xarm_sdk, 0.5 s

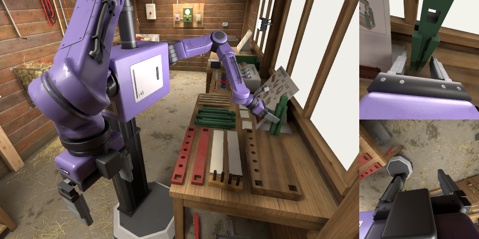R 367 -459 328, 0 0 -100, 0 -100 0, 94. L 626 340 142, 83 25 -50, 29 -96 0, 58. Base. Camera 604 -593 638, -41 74 -53, 88 48 -2
right.set_servo_cartesian([366.5, -458.9, 327.6, 180.0, 0.0, 0.0])
right.set_gripper_position(850)
left.set_servo_cartesian([626.1, 340.2, 141.8, -179.6, -60.0, 16.5])
left.set_gripper_position(527)
base.move(0.0, 0.0, 0.0)

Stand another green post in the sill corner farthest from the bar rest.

right.set_servo_cartesian([366.2, -458.8, 327.8, 180.0, -0.1, 0.1])
left.set_servo_cartesian([574.0, 331.3, 170.5, -179.5, -57.4, 16.4])
